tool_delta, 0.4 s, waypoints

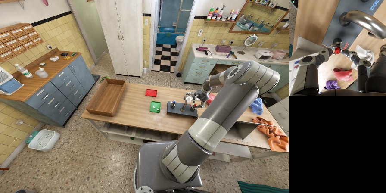R 487 754 530, 0 100 -1, -25 1 97, 30, tips 0 -28 176, 30 125 157, 0 26 178, -30 125 157. Base. Camera 925, 0 77 63, 100 0 0

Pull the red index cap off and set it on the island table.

R500500506500500500501t500500500i500500500m500500500r500500500 B500500500
